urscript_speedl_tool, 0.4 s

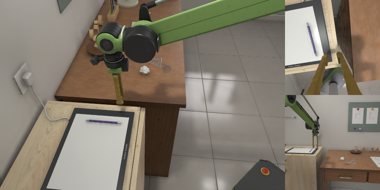R -86 625 632, 5 100 -1, 5 0 100, 28. Camera 755, 0 70 72, 100 0 0

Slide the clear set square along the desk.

speedl(in_tool([-0.080, 0.220, 0.002, -0.02, 0.04, -0.14]), a=5)
rq_move(133)
